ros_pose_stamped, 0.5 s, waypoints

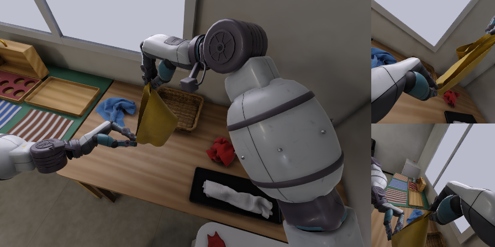R 743 43 442, 1 35 -94, 24 91 35, 0, tips 19 49 154, 30 63 155, 5 59 154. L 664 99 185, 34 -88 -33, -93 -36 0, 0, tips 20 -50 154, 31 -64 155, 6 -61 153. Base. Camera 441 -191 777, 54 22 -81, 46 -88 7
right_pose: {position: {x: 0.7428, y: 0.0434, z: 0.4422}, orientation: {x: -0.118, y: -0.977, z: -0.179, w: 0.017}}
right_gripper: {position: 0.0000}
right_thumb: {thumb_x: 0.0186, thumb_y: 0.0492, thumb_z: 0.1536}
right_index: {index_x: 0.0304, index_y: 0.0633, index_z: 0.1552}
right_middle: {middle_x: 0.0053, middle_y: 0.0587, middle_z: 0.1535}
left_pose: {position: {x: 0.6641, y: 0.0994, z: 0.1848}, orientation: {x: 0.670, y: -0.463, z: 0.479, w: 0.327}}
left_gripper: {position: 0.0000}
left_thumb: {thumb_x: 0.0199, thumb_y: -0.0503, thumb_z: 0.1537}
left_index: {index_x: 0.0308, index_y: -0.0637, index_z: 0.1553}
left_middle: {middle_x: 0.0055, middle_y: -0.0610, middle_z: 0.1532}
base: {forward: 0.0000, left: 0.0000, turn_left: 0.000}

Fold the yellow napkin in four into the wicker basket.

right_pose: {position: {x: 0.7430, y: 0.0431, z: 0.4420}, orientation: {x: -0.117, y: -0.977, z: -0.179, w: 0.017}}
right_thumb: {thumb_x: 0.0226, thumb_y: 0.0655, thumb_z: 0.1483}
right_index: {index_x: 0.0292, index_y: 0.0508, index_z: 0.1505}
right_middle: {middle_x: 0.0058, middle_y: 0.0557, middle_z: 0.1519}
left_pose: {position: {x: 0.6606, y: 0.1161, z: 0.1967}, orientation: {x: 0.670, y: -0.463, z: 0.479, w: 0.327}}
left_thumb: {thumb_x: 0.0232, thumb_y: -0.0670, thumb_z: 0.1475}
left_index: {index_x: 0.0292, index_y: -0.0504, index_z: 0.1502}
left_middle: {middle_x: 0.0058, middle_y: -0.0591, middle_z: 0.1522}
base: {forward: 0.0007, left: 0.0001, turn_left: 0.000}
